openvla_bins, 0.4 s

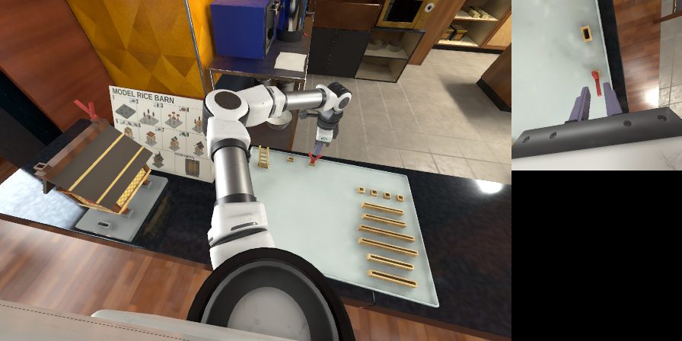R 236 -81 766, -1 61 79, 26 -77 59, 24. Base. Head 8 52. Camera 651, 0 -61 -79

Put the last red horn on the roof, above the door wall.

128 150 156 128 129 127 56 128 128 128 128 128
